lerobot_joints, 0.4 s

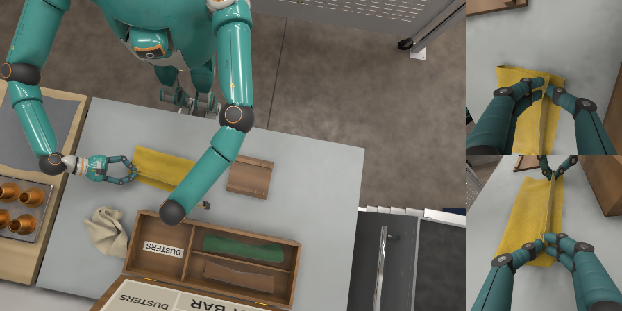R joints 69 38 -54 69 114 -65 28, 536 -12 882, -12 77 -63, 99 5 -12, 0, tips 0 -9 144, 12 8 146, -12 8 145. L joints 92 40 -83 50 -77 93 23, 557 212 875, -28 1 -96, 96 -9 -28, 0, tips 0 9 144, 12 -8 145, -12 -7 146. Torso joints 469. Base. Camera 558 356 1804, -16 -3 -99, -20 98 0
{"right_j1.pos": 69.3, "right_j2.pos": 38.5, "right_j3.pos": -53.6, "right_j4.pos": 68.7, "right_j5.pos": 114.1, "right_j6.pos": -65.4, "right_j7.pos": 27.5, "right_grip.pos": 0, "right_thumb_x.pos": 0.0, "right_thumb_y.pos": -8.7, "right_thumb_z.pos": 143.6, "right_index_x.pos": 11.5, "right_index_y.pos": 7.6, "right_index_z.pos": 145.7, "right_middle_x.pos": -11.5, "right_middle_y.pos": 7.8, "right_middle_z.pos": 145.3, "left_j1.pos": 91.6, "left_j2.pos": 39.8, "left_j3.pos": -82.8, "left_j4.pos": 50.3, "left_j5.pos": -77.3, "left_j6.pos": 92.9, "left_j7.pos": 23.5, "left_grip.pos": 0, "left_thumb_x.pos": 0.0, "left_thumb_y.pos": 8.5, "left_thumb_z.pos": 143.7, "left_index_x.pos": 11.5, "left_index_y.pos": -7.7, "left_index_z.pos": 145.1, "left_middle_x.pos": -11.5, "left_middle_y.pos": -7.4, "left_middle_z.pos": 145.7, "t1.pos": 468.8, "forward.pos": 0.0, "left.pos": 0.0, "turn_left.pos": 0.0}

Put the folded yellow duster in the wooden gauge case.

{"right_j1.pos": 69.8, "right_j2.pos": 37.9, "right_j3.pos": -53.4, "right_j4.pos": 67.0, "right_j5.pos": 114.2, "right_j6.pos": -66.0, "right_j7.pos": 26.7, "right_grip.pos": 18, "right_thumb_x.pos": 0.0, "right_thumb_y.pos": -21.3, "right_thumb_z.pos": 145.6, "right_index_x.pos": 11.5, "right_index_y.pos": 19.7, "right_index_z.pos": 147.1, "right_middle_x.pos": -11.5, "right_middle_y.pos": 18.9, "right_middle_z.pos": 146.2, "left_j1.pos": 91.1, "left_j2.pos": 47.3, "left_j3.pos": -82.7, "left_j4.pos": 66.6, "left_j5.pos": -82.3, "left_j6.pos": 83.1, "left_j7.pos": 32.4, "left_grip.pos": 20, "left_thumb_x.pos": 0.0, "left_thumb_y.pos": 21.5, "left_thumb_z.pos": 145.7, "left_index_x.pos": 11.5, "left_index_y.pos": -20.4, "left_index_z.pos": 146.8, "left_middle_x.pos": -11.5, "left_middle_y.pos": -19.8, "left_middle_z.pos": 146.4, "t1.pos": 468.8, "forward.pos": 0.0, "left.pos": 0.1, "turn_left.pos": 0.0}
